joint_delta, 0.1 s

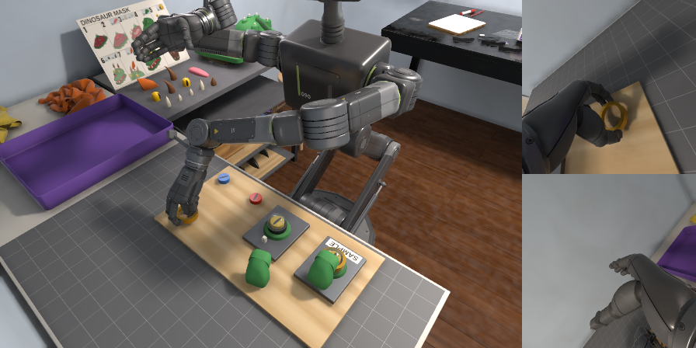R joints 111 52 -61 132 -141 88 -25, 511 -155 435, 77 63 -10, 63 -77 -1, 96, tips 15 -12 123, 21 106 124, 4 106 125, -13 107 122, -28 104 102. L joints 110 -1 -111 74 68 -71 94, 601 -67 35, -1 0 -100, -98 -18 1, 53, tips 15 -12 124, 24 -79 125, 6 -80 125, -10 -40 61, -21 -39 55. Torso joints 177. Base. Camera 934 515 733, -55 -50 -67, -66 75 -2

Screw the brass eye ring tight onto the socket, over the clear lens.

R500499500500500501500500 L530527514550519435563485t501479497i499511498m500511497r500500498l500500498 B500500500
